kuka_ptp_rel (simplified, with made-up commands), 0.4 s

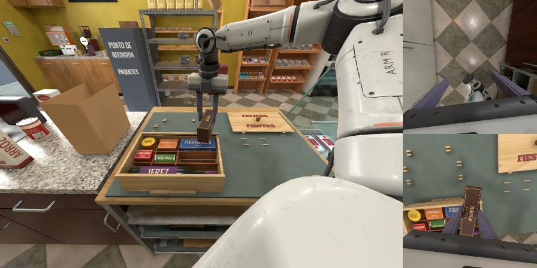R joints -36 133 33 88 -56 81 75, 477 -372 187, -1 0 -100, -81 -59 1, 44. L joints 116 118 -99 132 -89 108 -104, 217 465 94, 0 0 -100, 87 -50 0, 128. Torso joints 371. Base. Head -40 38. Camera 137 -56 472, 60 -51 -62, -64 -77 0

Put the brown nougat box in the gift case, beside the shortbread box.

R: PTP_REL {A1 -1.03, A2 -2.01, A3 6.09, A4 6.59, A5 -3.11, A6 1.37, A7 -27.26}
R: GRIP(38.7)
